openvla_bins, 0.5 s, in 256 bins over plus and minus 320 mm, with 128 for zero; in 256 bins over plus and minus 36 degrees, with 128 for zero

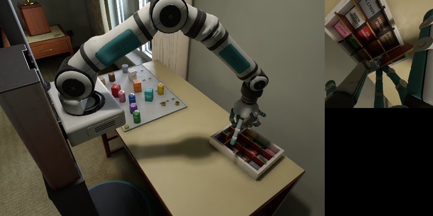R 343 81 958, 2 74 67, -66 -49 57, 5, tips 0 -5 146, 117 -38 125, 7 11 146, -7 11 146, -118 -38 124. Base. Camera 799, 0 -77 -64

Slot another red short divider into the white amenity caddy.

142 144 125 129 132 132 0 128 128 128 128 128 128 128 128 128 128 128 128 128 128 128 128 128 128
